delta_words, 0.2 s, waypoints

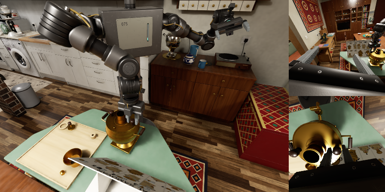R -62 493 452, 0 100 0, 94 0 -33, 32. L 431 156 714, -25 15 -96, -88 37 29, 110. Base. Camera 713, -1 60 80, 100 1 0

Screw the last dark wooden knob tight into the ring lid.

R right 0 ccw 10 L right 0 B500500500
